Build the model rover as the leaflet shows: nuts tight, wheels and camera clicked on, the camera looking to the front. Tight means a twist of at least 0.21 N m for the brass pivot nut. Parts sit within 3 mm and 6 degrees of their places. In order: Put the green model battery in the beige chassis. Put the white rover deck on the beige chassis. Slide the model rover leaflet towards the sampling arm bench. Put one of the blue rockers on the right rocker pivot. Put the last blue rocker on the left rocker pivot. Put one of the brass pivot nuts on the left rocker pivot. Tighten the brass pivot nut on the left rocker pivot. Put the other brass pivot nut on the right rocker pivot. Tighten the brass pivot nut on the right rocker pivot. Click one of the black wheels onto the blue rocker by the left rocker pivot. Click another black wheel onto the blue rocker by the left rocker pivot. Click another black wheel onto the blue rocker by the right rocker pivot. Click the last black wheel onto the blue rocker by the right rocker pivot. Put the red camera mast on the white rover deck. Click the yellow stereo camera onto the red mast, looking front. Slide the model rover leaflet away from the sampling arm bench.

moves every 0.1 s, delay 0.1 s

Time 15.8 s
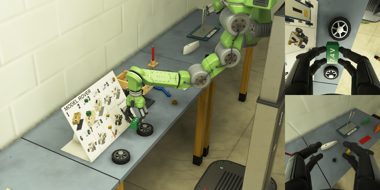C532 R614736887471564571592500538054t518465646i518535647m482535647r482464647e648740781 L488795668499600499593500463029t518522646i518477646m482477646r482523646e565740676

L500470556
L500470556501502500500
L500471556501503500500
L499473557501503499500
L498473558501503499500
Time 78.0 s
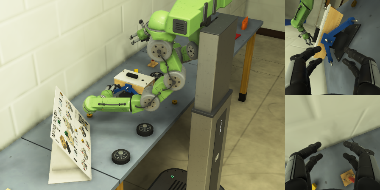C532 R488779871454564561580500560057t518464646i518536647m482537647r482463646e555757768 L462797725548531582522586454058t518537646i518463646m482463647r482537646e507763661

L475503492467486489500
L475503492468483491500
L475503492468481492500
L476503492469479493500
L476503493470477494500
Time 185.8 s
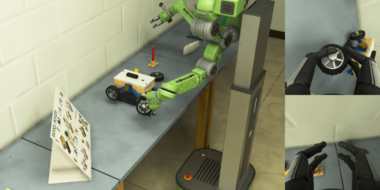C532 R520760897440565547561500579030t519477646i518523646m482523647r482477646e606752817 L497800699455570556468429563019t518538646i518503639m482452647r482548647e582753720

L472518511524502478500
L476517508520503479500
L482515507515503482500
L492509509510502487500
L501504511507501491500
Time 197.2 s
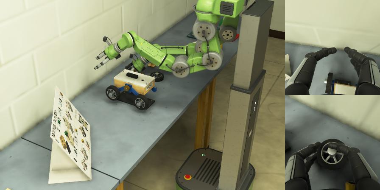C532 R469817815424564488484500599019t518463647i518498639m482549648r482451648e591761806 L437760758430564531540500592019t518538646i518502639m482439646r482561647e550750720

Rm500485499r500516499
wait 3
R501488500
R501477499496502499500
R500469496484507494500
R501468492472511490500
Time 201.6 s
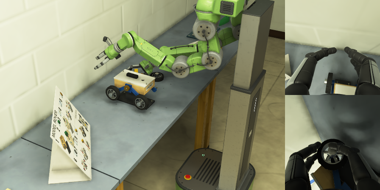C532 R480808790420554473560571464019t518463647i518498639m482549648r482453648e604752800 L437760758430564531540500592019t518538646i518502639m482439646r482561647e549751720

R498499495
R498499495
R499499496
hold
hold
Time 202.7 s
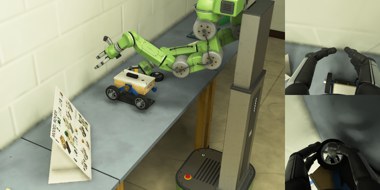C532 R479809788420554473560571464018t518463647i518497638m482548647r482452647e602751799 L438760759430564531540500592019t518538646i518502639m482439646r482561647e549751720

R493498487i500502502
Ri500503504
R494497489
R497496493
R499496497i500505505
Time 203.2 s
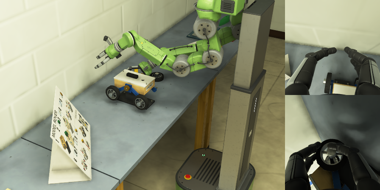C532 R479809788420554473560571463017t518463647i518495637m482547647r482450647e602750799 L438760759430564531540500592019t518538646i518502639m482439646r482561647e550750720

R501497500i500507506
R503497502
R502498502
Ri500501499
hold
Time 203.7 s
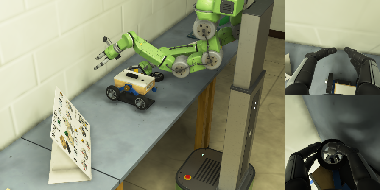C532 R479808788420554473560571464018t518463647i518497640m482549648r482452648e603750799 L437760757430564531540500592019t518538646i518502639m482439646r482561647e550750719

Ri500502498
Rm500510500r500490500
Ri500501500m500514499r500486499
Ri500499501m500517497r500483497
Rm500511498r500488498
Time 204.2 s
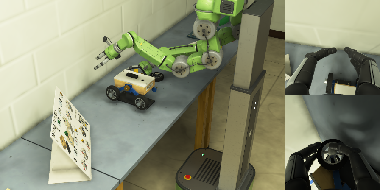C532 R479808788420554473560571464020t518463647i518499638m482555648r482446648e603751799 L437760758430564531540500592019t518538646i518502639m482439646r482561647e550750720

Rm500502500r500497500
Rm500497501r500502501
hold
hold
hold
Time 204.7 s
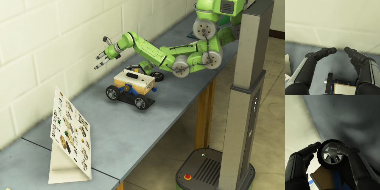C532 R479808789420554473561571464019t518463647i518497639m482562647r482438647e603751799 L437760758430564531540500592019t518538646i518502639m482439646r482561647e550750720

Rr500501500
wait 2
R508498508
R515496516501500501500e511495503 Le499501500
R523492524509497502500
R528486528518493504500 L502498500
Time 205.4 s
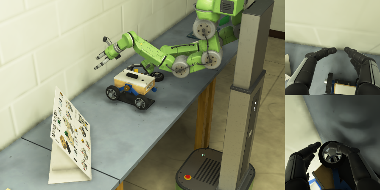C532 R483807793420554473560572466019t518463647i518497639m482561647r482439647e605750800 L437760758430564531540500592019t518538646i518502639m482439646r482561647e550750720

R530482525528489505500
R529478519534486505500
R528476516537484505500e531497494
R528476515538484504500e531500494
R530480516538483502500e531505494 Le499500500
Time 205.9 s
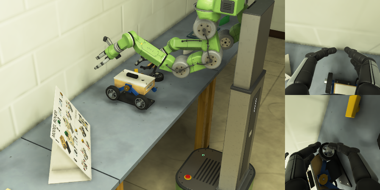C532 R498798805420559486555580522019t518463647i518497639m482561647r482439647e621747798 L437760758430564531540500592019t518538646i518502639m482439646r482561647e550750720

R532485516537483501500e531504493
R534495517537483500500
R534503518537483498500
R534511517537482497500
R531516516536483496500
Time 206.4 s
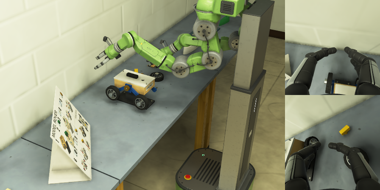C532 R515794814422563502539545581019t518463647i518497639m482561647r482439647e637748795 L437760758430564531540500592019t518538646i518502639m482439646r482561647e549751720

R524519513532485496500
R516519509525488496500
R508518505516492497500
R502515502509496498500
R500509501
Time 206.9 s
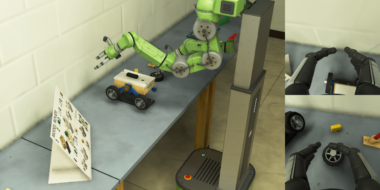C532 R524804819425564514520502598019t518463647i518497639m482561647r482439647e645750793 L437760758430564531540500592019t518538646i518502639m482439646r482561647e549751720

hold
R502500499500500500500
R502499499
R501501500
R498510500
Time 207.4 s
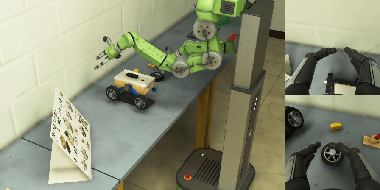C532 R524805819425564515519500598019t518463647i518497639m482561647r482439647e645750793 L437760758430564531540500592019t518538646i518502639m482439646r482561647e549751720

R497520500
R497523500
R497520500
R498516500
R499511500
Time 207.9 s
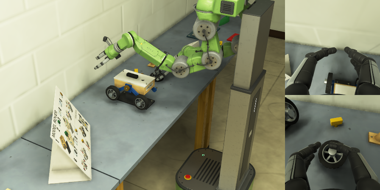C532 R521816820425564515519500598019t518463647i518497639m482561647r482439647e641754794 L437760758430564531540500592019t518538646i518502639m482439646r482561647e549751720

R500505500e500509500 Le500499500
hold
hold
hold
hold
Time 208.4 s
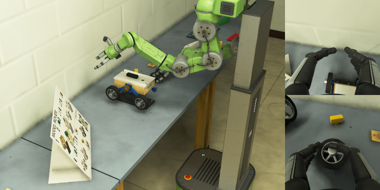C532 R521817820425564515519500598018t518463647i518497639m482561647r482439647e641756794 L437760758430564531540500592019t518538646i518502639m482439646r482561647e549750720

hold
Rm500486501r500514501
Rm500482502r500518502
Rm500483501r500517501
Rm500488499r500512499
Rm500485499r500514499
Rm500485499r500515499
Rm500485500
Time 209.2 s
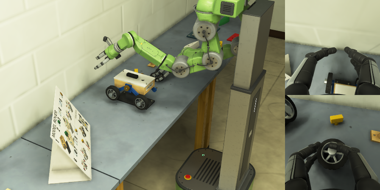C532 R521817820425564515519500598019t518463647i518497639m482548648r482452648e641756794 L437760758430564531540500592019t518538646i518502639m482439646r482561647e549750720

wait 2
R501489499501499500500
R501480499503496500500
R502479496513487498500
R502483493523477497500
R503486490529471496500
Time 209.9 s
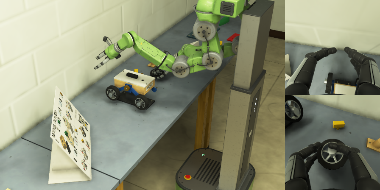C532 R522811819424564513506487599019t518463647i518497639m482548648r482452648e642755793 L437760758430564531540500592019t518538646i518502639m482439646r482561647e549750720

R503488489530469497500
R503489487530469497500
R503490486531469498500
R503490486532469499500
R504491485532469499500
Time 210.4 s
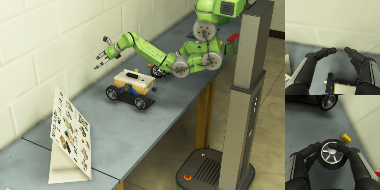C532 R523805812423563506456440567019t518463647i518497639m482548648r482452648e646755793 L437760758430564531540500592019t518538646i518502639m482439646r482561647e549750720

R504492484532468500500
R504492484532468501500
R504494484532469501500
R504495484532469502500
R503496484532469503500
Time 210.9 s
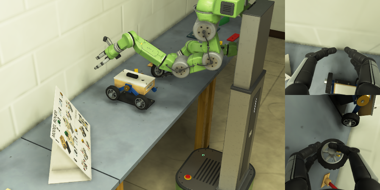C532 R524801804421562498439421493019t518463647i518497639m482548648r482452648e649755794 L437760758430564531540500592019t518538646i518502639m482439646r482561647e549750720

R504498483533470503500
R504499482533470504500
R504500483532470505500
R504502484532470505500
R504503483532470506500
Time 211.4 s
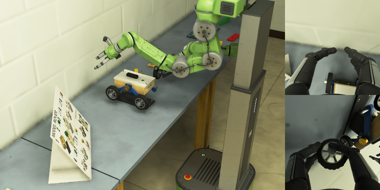C532 R526801795420560490467444424019t518463647i518497639m482548648r482452648e652757795 L437760758430564531540500592019t518538646i518502639m482439646r482561647e549750720

R504505483532470507500
R504506484532471507500
R504506485533471508500
R504506485532472509500
R504507485532472509500
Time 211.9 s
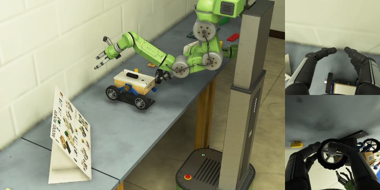C532 R527804787420558483519498402019t518463647i518497639m482548648r482452648e654760797 L437760758430564531540500592019t518538646i518502639m482439646r482561647e549750720

R503507484532472510500
R502506484532472511500
R502505484532472511500
R500504486529475510500
R498502488524479509500
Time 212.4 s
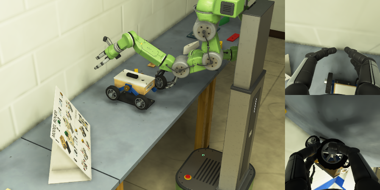C532 R528807778420555475557554438019t518463647i518497639m482548648r482452648e654763799 L437760758430564531540500592019t518538646i518502639m482439646r482561647e549750720

R497501489517485507500
R497500490511491505500
R499500494506496503500
R500499498502498501500
hold
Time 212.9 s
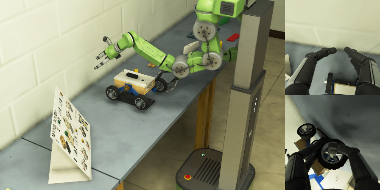C532 R526808774420554473560571464019t518463647i518497639m482548648r482452648e652764801 L437760758430564531540500592019t518538646i518502639m482439646r482561647e549750720

hold
hold
R500499498
R498498495
R498498494
R498498495
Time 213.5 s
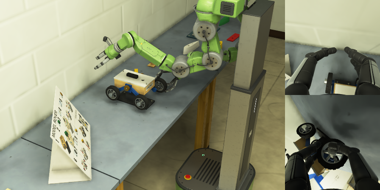C532 R525808773421554472561571464019t518463647i518497639m482548648r482452648e651765801 L437760758430564531540500592019t518538646i518502639m482439646r482561647e549750720

R498499495500501500500
R498499495
R498499495
R498499494
R498499494
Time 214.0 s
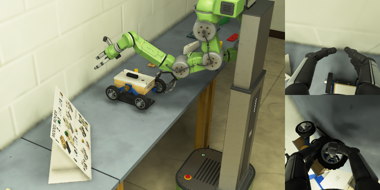C532 R524807770420554473560571463019t518463647i518497639m482548648r482452648e649765802 L437760758430564531540500592019t518538646i518502639m482439646r482561647e549750720

R498499495
R498500495
R498500495
R498499495
R498499494
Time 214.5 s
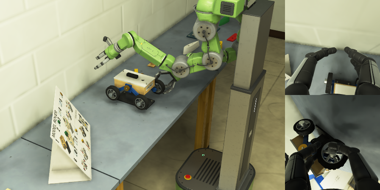C532 R522808768420554473560571463019t518463647i518497639m482549648r482452647e647766802 L437760758430564531540500592019t518538646i518502639m482439646r482561647e549750720

R498499494
R498499495
R498499495
R498499495
R498499494
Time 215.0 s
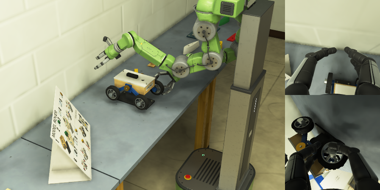C532 R521807765420554473560571463019t518463647i518497639m482549648r482452647e645766803 L437760758430564531540500592019t518538646i518502639m482439646r482561647e549750720

R498499494
R498499496
hold
Ri500501501
hold
